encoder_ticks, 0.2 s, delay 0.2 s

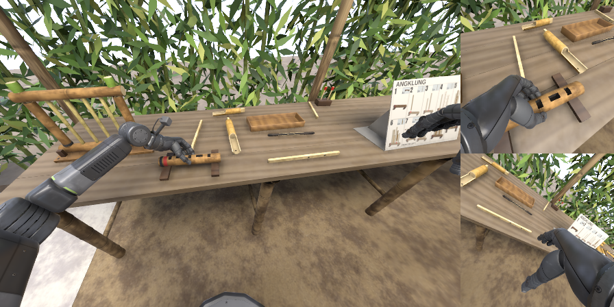R joints 14 107 16 108 99 -69 23, 452 -425 255, 0 0 -100, 100 0 0, 96, tips 15 -12 123, 21 106 124, 4 106 125, -13 107 122, -28 104 102. L joints 70 48 -55 85 80 -62 45, 610 203 42, -16 -57 -80, -98 -3 21, 35, tips 15 -21 124, 21 -71 126, 4 -70 125, -13 -67 122, -28 -67 110. Torso joints 179. Base. Camera 167 5 486, 73 5 -68, 6 -100 -1
2207,3266,2235,3275,3175,1258,2315,96,15,-12,123,21,106,124,4,106,125,-13,107,122,-28,104,102,2847,2595,1427,3021,2955,1347,2555,35,15,-21,124,21,-71,126,4,-70,125,-13,-67,122,-28,-67,110,179,0,0,2048

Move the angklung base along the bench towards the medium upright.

2205,3268,2236,3275,3176,1260,2315,96,15,-12,123,21,106,124,4,106,125,-13,107,122,-28,104,102,2840,2592,1426,3017,2952,1354,2552,21,15,-25,124,21,-69,126,4,-70,125,-13,-67,122,-28,-67,110,179,0,0,2048
